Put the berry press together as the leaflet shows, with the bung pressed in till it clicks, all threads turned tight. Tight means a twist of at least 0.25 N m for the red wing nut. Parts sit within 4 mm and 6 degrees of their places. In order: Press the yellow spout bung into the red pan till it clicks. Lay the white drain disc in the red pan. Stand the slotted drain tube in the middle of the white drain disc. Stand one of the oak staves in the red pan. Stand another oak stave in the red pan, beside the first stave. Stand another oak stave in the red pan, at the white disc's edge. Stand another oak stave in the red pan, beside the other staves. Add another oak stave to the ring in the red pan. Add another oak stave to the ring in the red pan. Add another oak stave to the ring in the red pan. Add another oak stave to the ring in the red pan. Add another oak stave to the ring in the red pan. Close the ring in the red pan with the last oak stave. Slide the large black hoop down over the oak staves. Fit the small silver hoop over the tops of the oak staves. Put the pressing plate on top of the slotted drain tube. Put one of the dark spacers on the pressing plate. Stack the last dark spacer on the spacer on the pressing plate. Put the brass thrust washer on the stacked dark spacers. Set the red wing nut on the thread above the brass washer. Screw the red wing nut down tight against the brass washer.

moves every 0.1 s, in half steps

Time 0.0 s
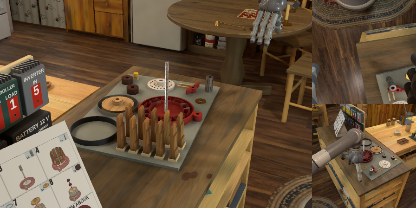C528 R617633660500600500439500421152t500408676i530590678m500590678r470590678e702604627

R500504500
E491503
E468511
E436523
R502502500 E404535
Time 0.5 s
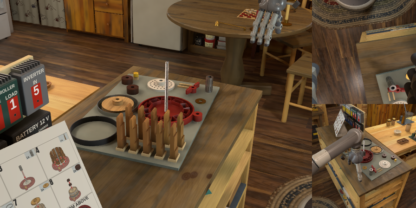C528 R617634660500600500439500421152t500408676i530590678m500590678r470590678e702604627

E379544
E365549
E365548
E379543
E405534
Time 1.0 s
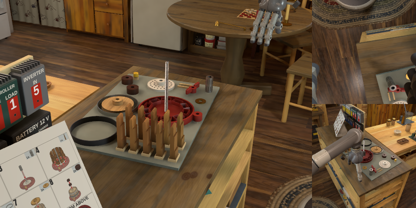C528 R617633660500600500439500421152t500408676i530590678m500590678r470590678e702604627

E440522
hold
hold
hold
hold
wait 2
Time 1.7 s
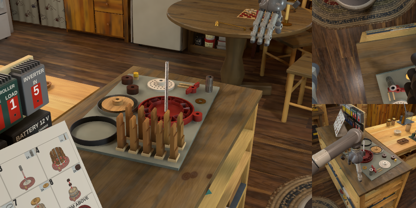C528 R617633660500600500439500421152t500408676i530590678m500590678r470590678e702604627

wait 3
Re501494498
R500504500
Re504486498
Re507480497
Re507478497
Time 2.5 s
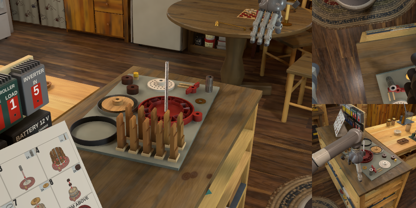C528 R617633660500600500439500421152t500408676i530590678m500590678r470590678e703601626

Re507480497
Re507478497
R501504498e508474496
Re508472496
Re508470496
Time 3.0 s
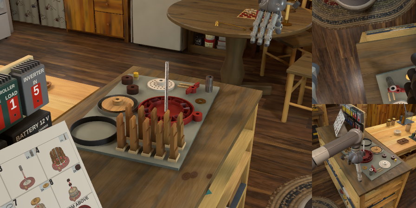C528 R617634660500600500439500421152t500408676i530590678m500590678r470590678e705594625

Re508468496
Re508464496
Re508464496
Re507462497
Re507460497
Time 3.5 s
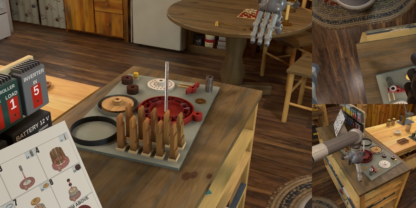C528 R617634660500600500439500421152t500408676i530590678m500590678r470590678e707584624

Re507458497
Re505458496
Re505458496
R500504500e504458498
Re504458498
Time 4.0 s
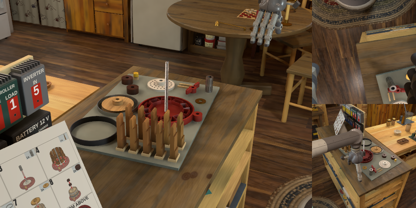C528 R617634660500600500439500421152t500408676i530590678m500590678r470590678e709573624

Re503458500
Re503458500
Re501458498
Re501458498
Re500458500
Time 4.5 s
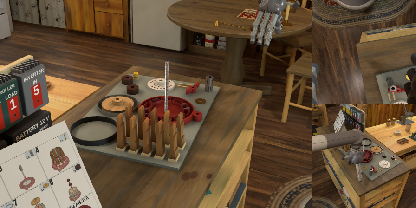C528 R617634660500600500439500421152t500408676i530590678m500590678r470590678e709561624

Re500458500
Re499460502
Re499460502
Re499460502
Re497460500
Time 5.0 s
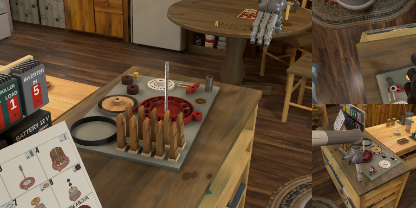C528 R617634660500600500439500421152t500408676i530590678m500590678r470590678e708550624

Re496460502
Re496460502
Re495460504
Re495460504
R500500500e494460505
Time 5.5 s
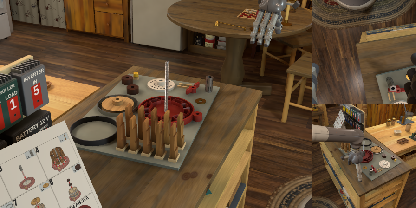C528 R617634660500600500439500421152t500408676i530590678m500590678r470590678e706539626

Re494460505
Re494462505
Re492464504
Re492464504
Re491464506
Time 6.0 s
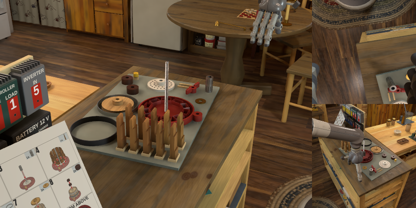C528 R617634660500600500439500421152t500408676i530590678m500590678r470590678e703529627

Re494466505
Re494470505
Re495474504
Re496476502
Re496478502
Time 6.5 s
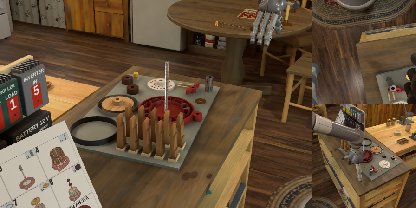C528 R617634660500600500439500421152t500408676i530590678m500590678r470590678e700521629

Re496480502
Re497482500
R500500500
Re500488500
hold
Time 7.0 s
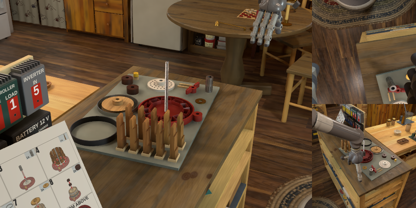C528 R617634660500600500439500421152t500408676i530590678m500590678r470590678e698517630

Re502488501
hold
hold
hold
hold
hold
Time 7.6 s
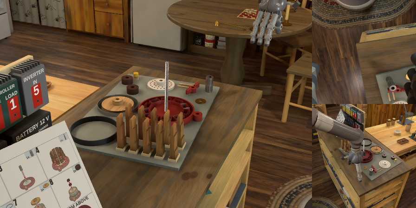C528 R617634660500600500439500421152t500408676i530590678m500590678r470590678e698516631

B500500505
B500500513
B500500523
B500500531
B500500539
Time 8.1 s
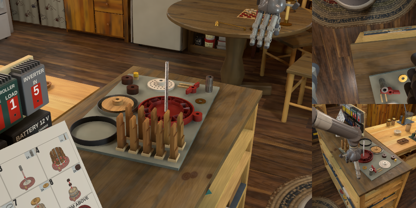C528 R614634652500600500444500417152t500408676i530590678m500590678r470590678e696516628

B500500547
R500502497 B500500554
B500500559
B500500565
B500500570
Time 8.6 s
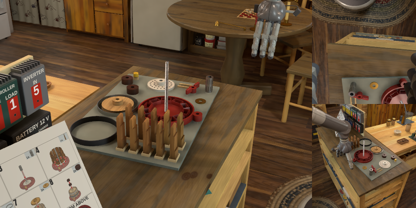C528 R606634623500600500463500407152t500408676i530590678m500590678r470590678e692516618

B500500574
B500500577
B500500579
B500500580
B500500581
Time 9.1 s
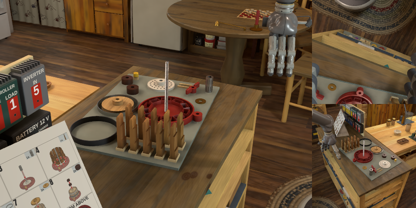C528 R606634583500600500492500400152t500408676i530590678m500590678r470590678e690516603

B500500580
B500500578
B500500575
B500500572
B500500568
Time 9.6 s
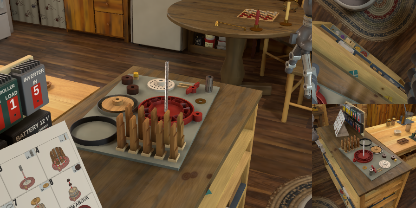C528 R618634544500600500521500402152t500408676i530590678m500590678r470590678e692516587

B500500562
B500500556
B500500549
B500500542
B500500534
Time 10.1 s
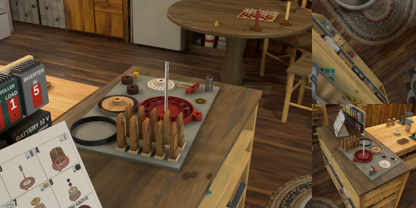C528 R633634520500600500541500409152t500408676i530590678m500590678r470590678e696516578

B500500526
R498502502 B500500517
R497502504 B500500508
B503500502
B510500500
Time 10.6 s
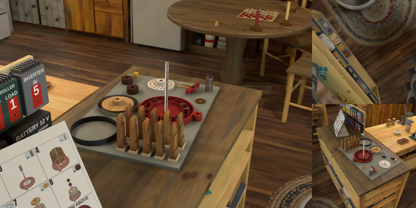C528 R638634514500600500546500411152t500408676i530590678m500590678r470590678e698516575

B521500499
B532500499
R496504497 B541500499
B548500500
B555500500
